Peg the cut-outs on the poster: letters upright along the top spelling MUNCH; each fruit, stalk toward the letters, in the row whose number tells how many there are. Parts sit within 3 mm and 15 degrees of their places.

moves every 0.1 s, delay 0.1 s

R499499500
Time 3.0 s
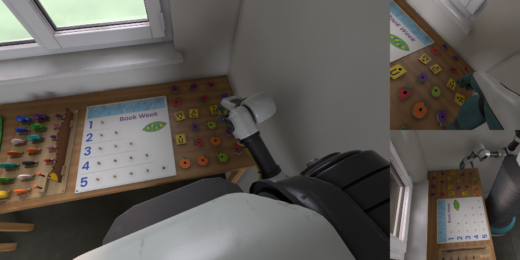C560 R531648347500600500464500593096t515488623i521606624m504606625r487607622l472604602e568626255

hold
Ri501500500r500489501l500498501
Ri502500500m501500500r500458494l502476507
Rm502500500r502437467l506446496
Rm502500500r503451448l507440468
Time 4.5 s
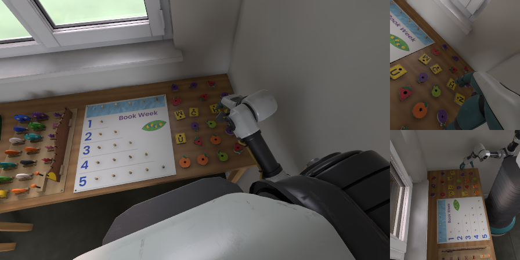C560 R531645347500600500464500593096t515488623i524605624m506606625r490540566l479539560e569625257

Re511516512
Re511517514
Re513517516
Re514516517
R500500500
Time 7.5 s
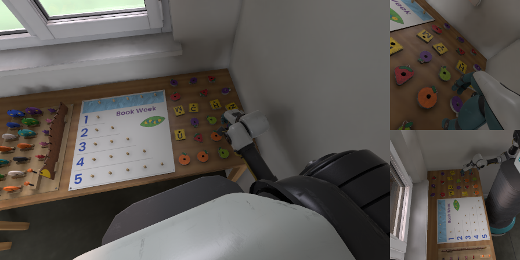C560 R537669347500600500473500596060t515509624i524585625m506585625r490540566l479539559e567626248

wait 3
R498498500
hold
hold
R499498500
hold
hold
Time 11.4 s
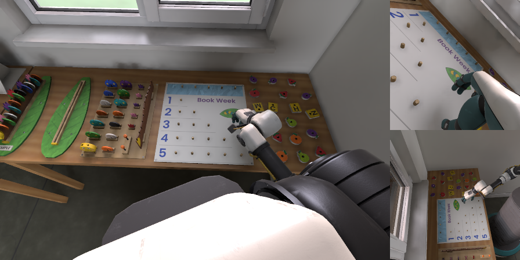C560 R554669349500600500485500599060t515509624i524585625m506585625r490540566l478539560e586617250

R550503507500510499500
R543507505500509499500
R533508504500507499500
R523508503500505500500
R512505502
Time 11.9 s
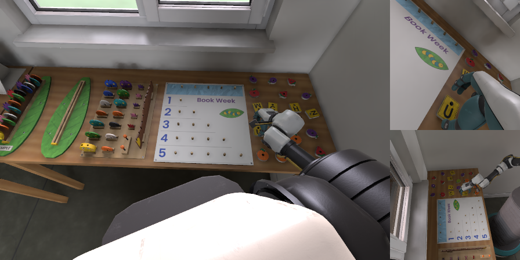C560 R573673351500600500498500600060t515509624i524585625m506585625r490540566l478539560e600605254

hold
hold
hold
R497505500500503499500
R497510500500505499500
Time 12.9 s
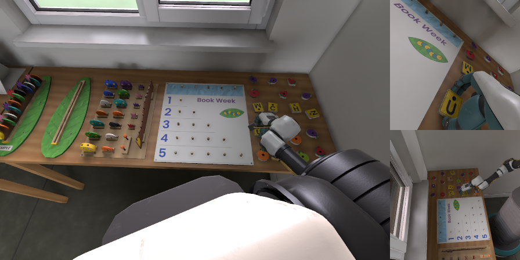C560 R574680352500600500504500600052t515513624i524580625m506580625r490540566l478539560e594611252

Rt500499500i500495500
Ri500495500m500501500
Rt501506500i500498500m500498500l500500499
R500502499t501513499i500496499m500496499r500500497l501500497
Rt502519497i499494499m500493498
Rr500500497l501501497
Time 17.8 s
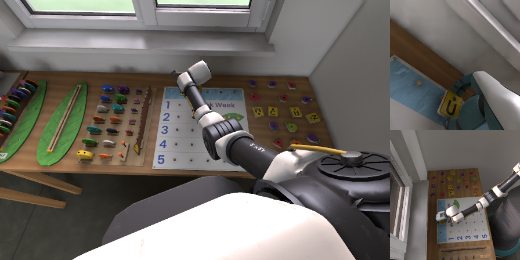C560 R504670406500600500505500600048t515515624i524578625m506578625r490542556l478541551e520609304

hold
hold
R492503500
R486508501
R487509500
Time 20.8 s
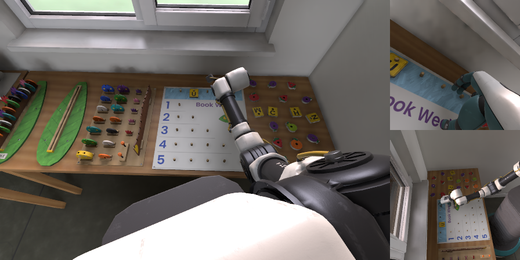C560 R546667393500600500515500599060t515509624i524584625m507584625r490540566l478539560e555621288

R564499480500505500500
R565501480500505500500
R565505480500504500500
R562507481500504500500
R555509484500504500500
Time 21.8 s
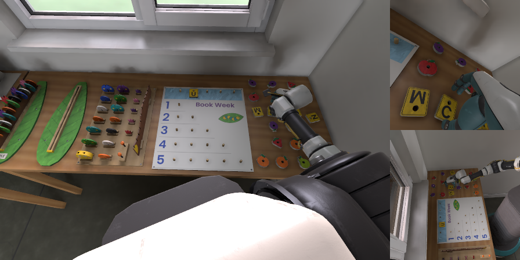C560 R595673379500600500526500597060t515509624i524584625m507584625r490540566l478539560e592609275

hold
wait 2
R498499500
R498499501
hold
hold
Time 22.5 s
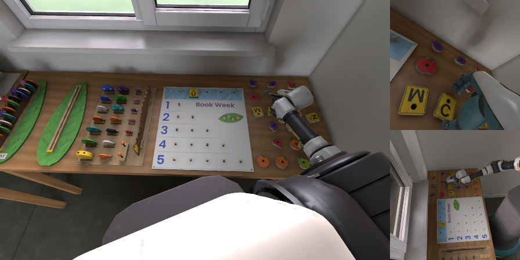C560 R596674379500600500526500597060t515509624i524584625m507584625r490540566l479539560e591609275

hold
R499504499500496500500
R499509498499492499500
R499513498499493499500
R499512499500497500500t500505500i500495500m500495500
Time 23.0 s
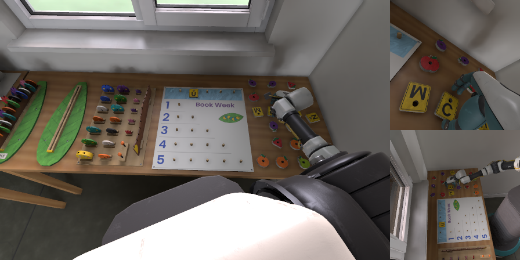C560 R596676378500600500520500598060t515509624i524584625m507584625r490540566l478539560e591609276

R499509499
R499505499t500505500i500495500m500495500
Rt500504500i500495500m500495500
R499500499t500499500i500495500m500495500
Rt500501500i499499500m500499500
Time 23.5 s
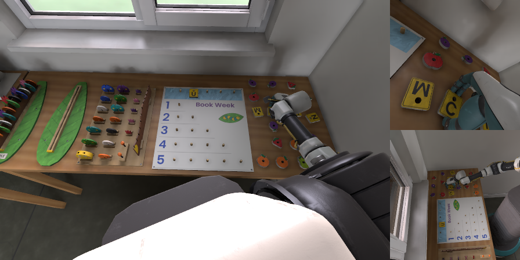C560 R596680379500600500519500598051t515512625i524578626m507578625r490540566l478539560e589611276

Rt501508499i499498499m500498499r500500499l500500499
Rt501515498i499496499m500496499r500500497l501500497
Rt501518498i499493500m500494499
Rt501516498i499493499r500500497l501500497
R499496499t501516498i499491499m499491498r500500497
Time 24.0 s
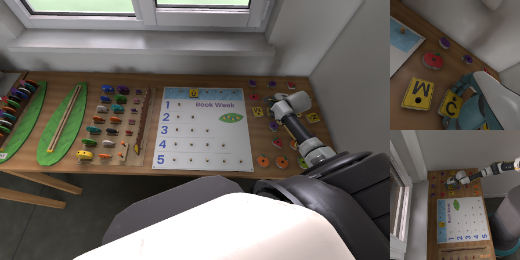C560 R596680379500600500519500598048t515515624i523578625m507578625r490540563l479539557e589611276

R499488499l500500498
R495480502i500491499r500500497l500500498
R487476505500499500500
R476476510500498500500r500501497l500501498
R466476515500497500500
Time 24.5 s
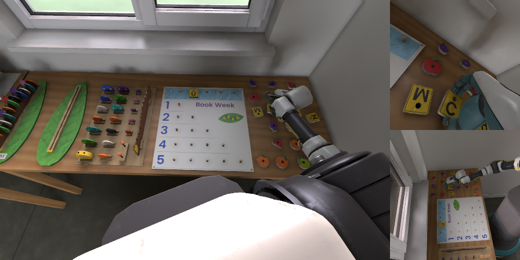C560 R591672380500600500518500598048t515515624i524578625m506578625r491540559l479540554e590609277

R458482518500497500500
R453489519500497500500r499501498l500501498
R450495520500496500500
R450498521500496500500
R450499521500496500500r500502499
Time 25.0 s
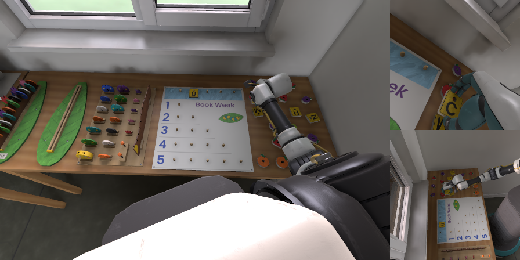C560 R569667390500600500512500599048t515515624i524578625m506578625r490542556l478541551e573617285

R450499521500497500500
R451499520500497500500
R452500520500497500500
R454503519500496500500
R459505517
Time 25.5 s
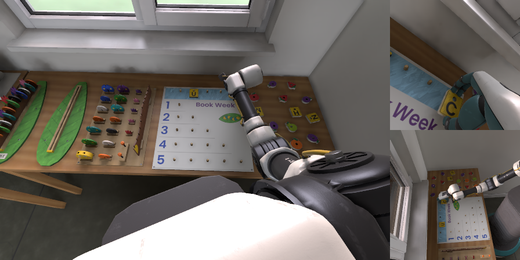C560 R546668400500600499506501600048t515515624i524578625m506578625r490543556l478541551e550617296

R466507513501497500500
R474508510501498500500
R483506506
R492502502
hold
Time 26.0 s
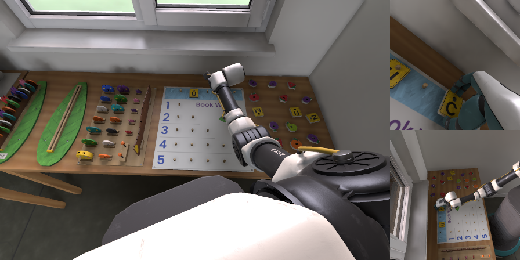C560 R534672405500600500503500600048t515515624i524578625m506578625r490543556l478541551e540614302

hold
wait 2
Rt500516498
R501498499
R501498498
hold
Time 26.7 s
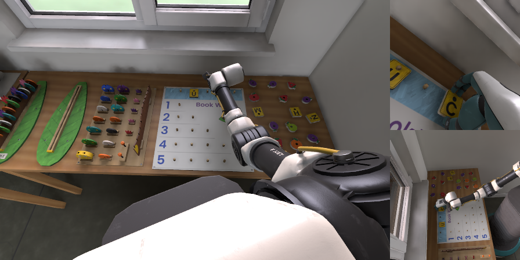C560 R535672405500600500503500600048t514514624i524577625m506578625r490543556l478541551e541614302

hold
hold
R499501500
R499505500
R499507500
R499507500
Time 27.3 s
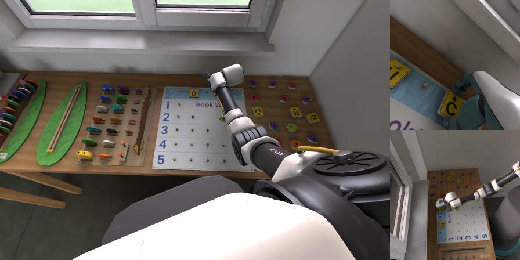C560 R535674405500600499503501600048t514514624i524577625m506578625r490543556l478541551e540614302

R500507499
R500507499t501513498i499494499m500494499
R500505498t500504500i500498500m500498500
R499503499t500499500i500501500m500501500
Rt500497500i500503500m500503500
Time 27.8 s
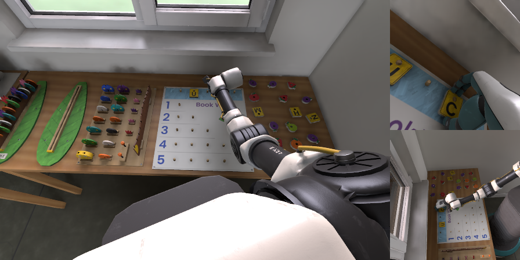C560 R535678405500600500503500600050t514513624i524578625m506578625r490543556l478541551e539613303

Rt500495500i500505500m500505500
Rt501496500i500506500m500506500r500498504l500500503
Rt501498500m500506500l500499503
Rt501500500i500502500r500498507l501498506
R500495498m500503500r500500504l500499503
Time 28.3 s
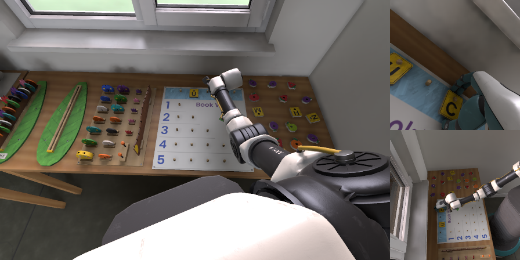C560 R535678406500600500503500600061t515509624i524584625m506585625r490541559l478541554e539613303

R500487498r500500504l500500503
R505480497500499499500m500500501l500500502
R515476495m500499500r500500502
R529478491500498500500m500498500r500500502
R542480486500498500500r500499501l501500501
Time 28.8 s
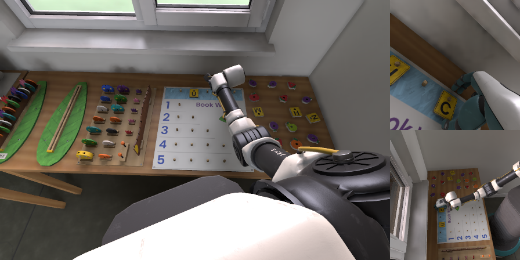C560 R539672404501600500502500600061t515509624i524584625m506586625r490541565l478540558e546616300

R551485483500497500500r500499501
R556492481500497500500
R560496481500496500500l500499501
R560498481500496500500
R560497481500496500500
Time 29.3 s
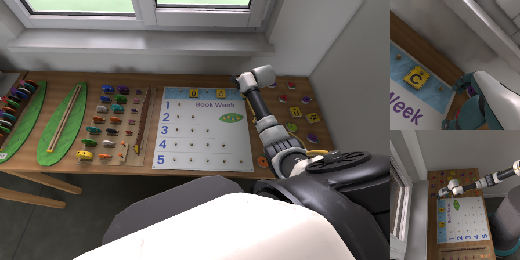C560 R565667396501600500497500600061t515509624i524584625m506585625r490540566l479539560e571615291

R560498480500497500500
R560498480500497500500
R560498480500496500500
R560500481500496500500
R560504481500496500500
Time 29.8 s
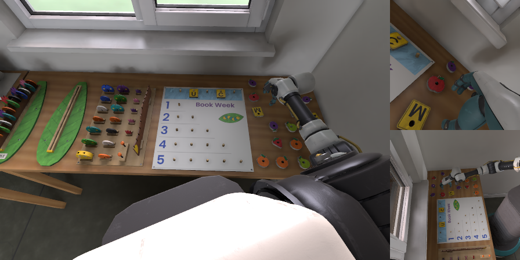C560 R595667387501600500490500599061t515509624i524584625m506585625r490540566l479539560e595602284

R557507482500497500500
R551508483500498500500
R541508486500498500500
R530508489500498500500
R518505494
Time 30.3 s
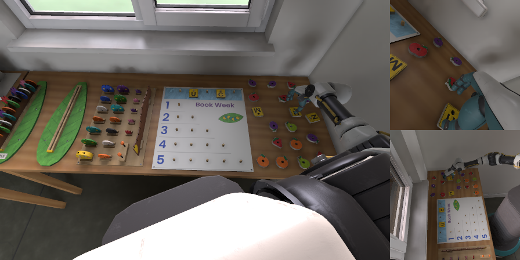C560 R620672379500600500485500599061t515509624i524584625m506585625r490540566l479539560e601594285

R507502496
hold
hold
hold
hold
hold
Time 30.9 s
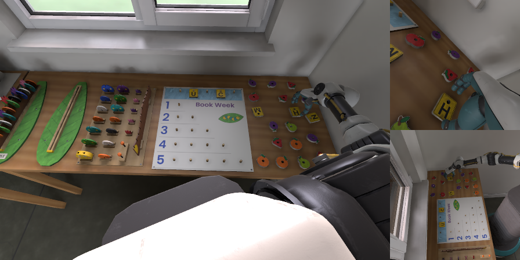C560 R624673378500600500484500599061t515509624i524584625m506585625r490540566l479539560e601594285

hold
R498497499
hold
R498497499
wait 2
R498505498500504500500
R499511498500507500500
R499515498500506500500
R499512499500503500500t500505500i500495500m500495500
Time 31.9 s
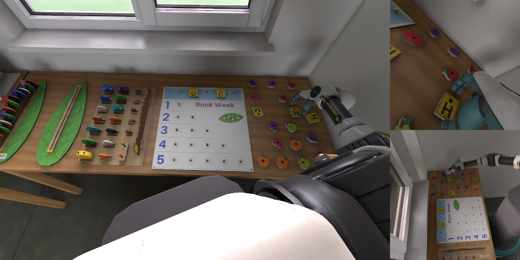C560 R624677378500600500491500600061t515509624i524584625m506585625r490540566l479539560e598597286

R498508499
R498504499t500505500i500495500m500495500
R499500499t500504500i500495500m500495500
R499500498t500499500i500495500m500495500
Ri499500500m500498500
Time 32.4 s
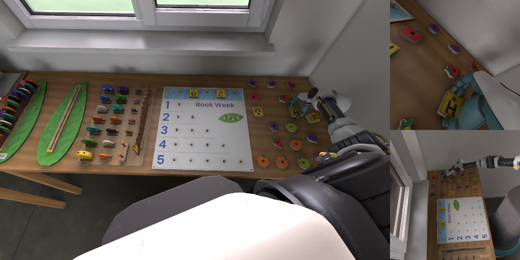C560 R624680379500600500492500600050t515513624i524578626m506578625r490540566l479539560e596598288

Rt500506500i499498500r500500499l500500499
Rt501514499i499496499m500496499r500500497l501500498
Rt501519498i500493499m500494499l501500497
Rm500493498r500500497
R498495498i500491499m500492498r500500497l501500497
R498488499i499491499r500500497
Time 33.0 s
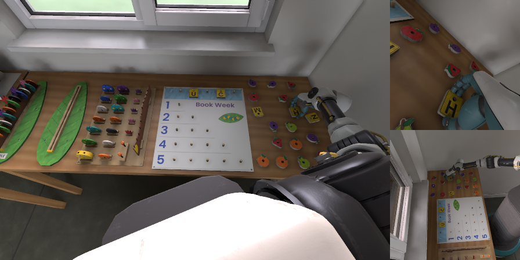C560 R624680378500600500492500600048t515514625i524578625m506578625r490540563l479539557e596598288

R493480501r500500497l500501498
R482475505500501500500t501517497r500500497l500500498
R466475510
R452476516500502500500r500501498l500501498
R440481520500503500500
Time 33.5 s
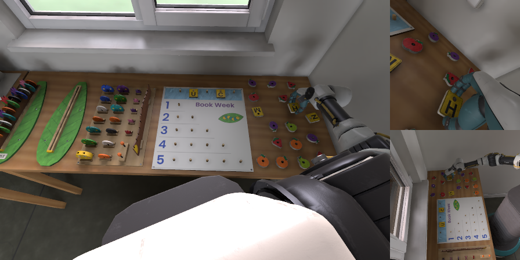C560 R615671381500600500493500600048t515514624i524577625m506578625r491540558l479539553e599597283

R435489523500503500500
R432495525500503500500r499501499l500501499
R432498525500503500500
R432499525500503500500
R432501524500503500500r500501499l500501499
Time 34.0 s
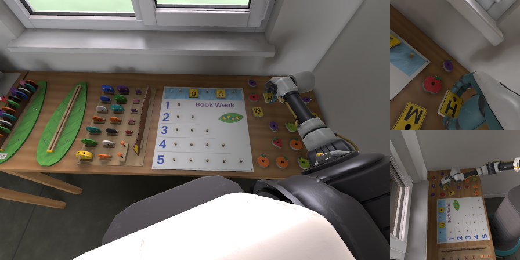C560 R583667393500600499498501600048t515514624i524577625m506578625r490541557l478541552e579611290

R436503522
R442506520500502500500
R453508516
R464509512501502500500
R478506507
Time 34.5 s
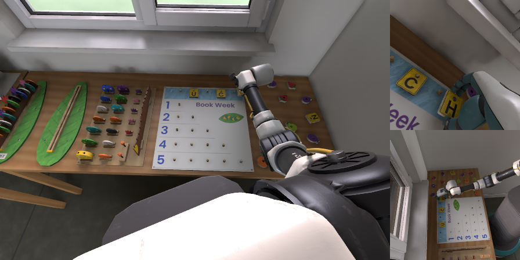C560 R556671403500600499501501600048t515514624i524577625m506578625r490542556l478542551e555614300

R490502502
hold
hold
R499498499
hold
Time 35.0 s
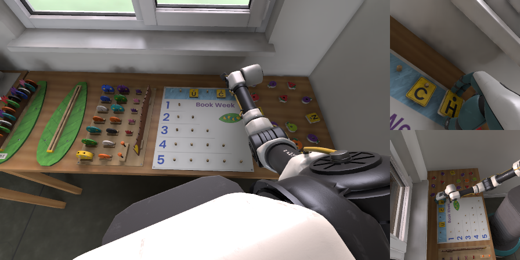C560 R552672405500600500503500600048t515514624i524577625m506578625r490542556l478542551e552614301

R500501500
R501504500500500499500
R501507499
R500507499
R500507499
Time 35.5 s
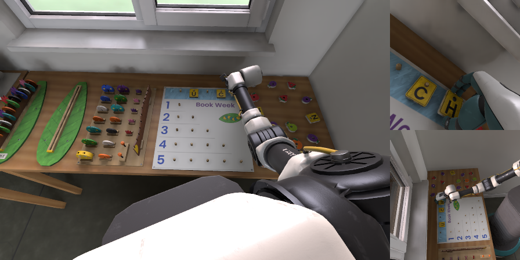C560 R552675405501600500503500600048t515514624i524577625m506578625r490542556l478542551e551614301

R500507499t501513498i500494499m500494499r500501500
R500506498t500504500i500498500m500498500
R499503499t500499500i500501500m500501500r500499500
R499500499t500497500i500503500m500503500r500499500
Rt500496500i500505500m500505500
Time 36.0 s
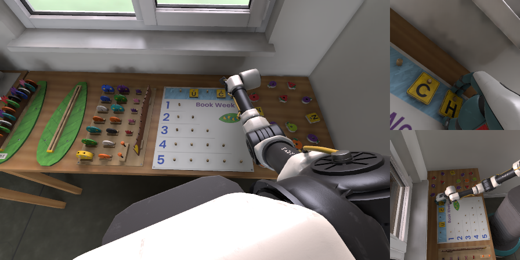C560 R552678405501600500503500600051t515512624i524578625m506579625r490542556l478542551e550613302

Rt500496500i500506500m500506500r500500503l500498504
Rt500498500i500506500m500505500r500499504l500499503
Rm500504500r500499507l501498506
Ri500503500l500500503
Rr500500504l500500503
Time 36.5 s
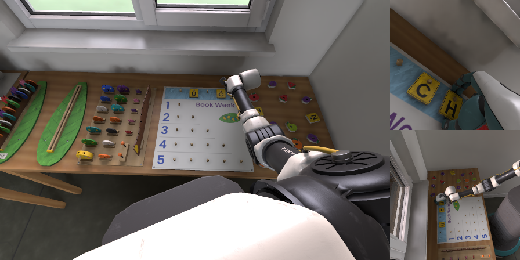C560 R552678405501600500503500600061t515509624i524586625m507585625r490540562l478540556e550613302

R500499498l500500502
Ri499500500r500500502
Ri499499500
Rt500502500l501499501
Rt500507500i500497500m500497500
Rt501512499i500494500m500494500r500500497l501500498
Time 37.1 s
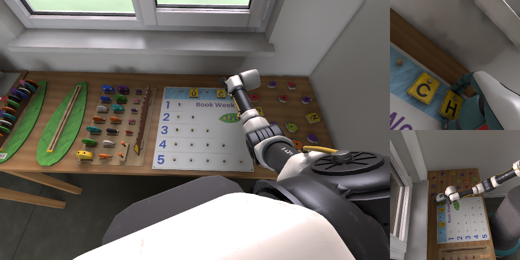C560 R552678405501600500503500600061t515510624i523586625m507586625r490540566l479539559e550613302

R500495499t501513499i500493500m500493499
R500488499t500508500m500495500r500500497l501500497
R506480498500502501500t500505500m500498500l500500499
R515476494500506501500t500501500i500501500m500501500r500500501l500500501
R529477488500512500500t500495500i500503500m500504500r500500502
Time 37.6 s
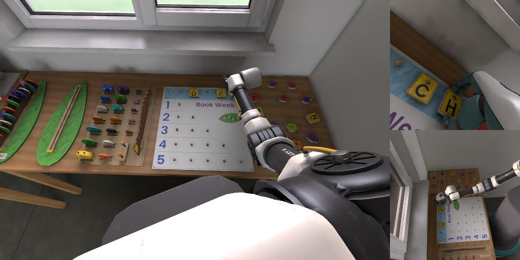C560 R554674404500600499504501600047t515518624i523580625m507580625r490540562l479539556e554614300

R542479482500517500500t500491500i501505500m500505500l500500502
R552484478500521500500r500500502l500500502
R558491476500523500500
R560497475500524500500l500500501
R560498476500525500500l500500501
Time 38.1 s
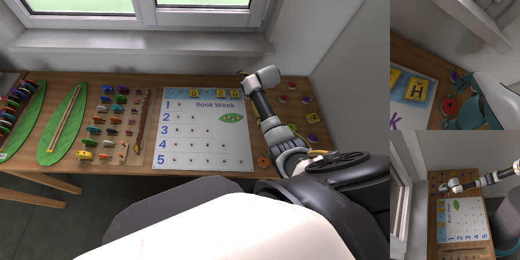C560 R577667395500600500536500593060t515510624i524585625m507585625r491540565l479539559e571615290

R561498475500525499500
R561498475500525499500
R561499474500525499500
R560499475500525500500
R561501475500525500500
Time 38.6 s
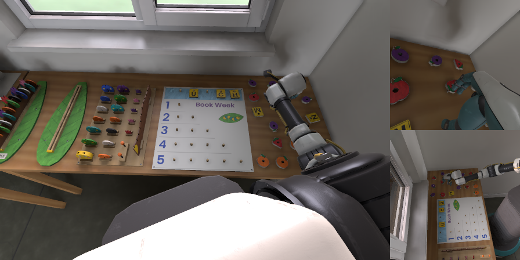C560 R608668383500600500572500570060t515509624i524585625m507585625r490540566l479539560e587609284

R561504475500524500500
R557507477499523499500
R552508479499521499500
R540508483500517500500
R530507486500513500500
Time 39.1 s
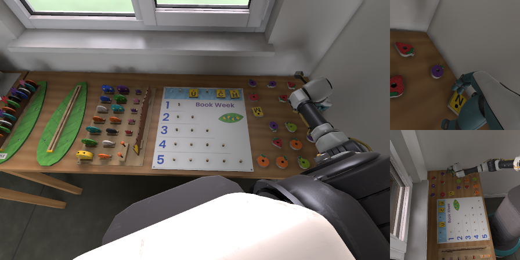C560 R634671373500600499592501539060t515509624i524585625m507585625r490540566l479539560e592604285

R518506491500509499500
R508502495500504499500
hold
hold
hold
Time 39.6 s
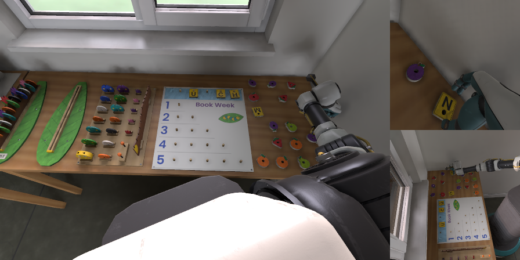C560 R643674369500600500596500527060t515509624i524585625m507585625r490540566l479539560e591603288

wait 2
R498504500
R497510500
R497513500m500500501
R498511500t500505500i500495500m500495500
R499508500m500495500
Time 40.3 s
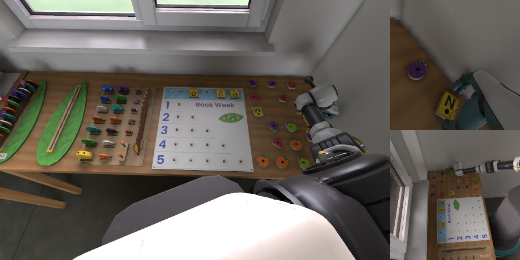C560 R643678369500600500596500527060t515509624i524585625m507585625r490540566l479539560e586605291

R499504499t500505500i500495500m500495500
R498501498t500504500i500495500m500495500
R498500498t500499500i500495500m500495500
Rt500501500i499500500m500499500
Rt500508500i499498500m500498500l500500499
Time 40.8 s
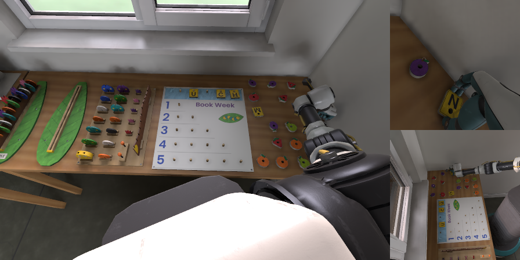C560 R643680370500600500596500527051t515512624i524578625m507578625r490540566l479539560e585605293

Rt501515498i499496499m500496499r500500497l500500497
Rt501518497i499493499m500494498l501500497
Rt501516498r500500497
R499495498t501516498i499491499m499491498r500500497l501501498
R499488498l500500498
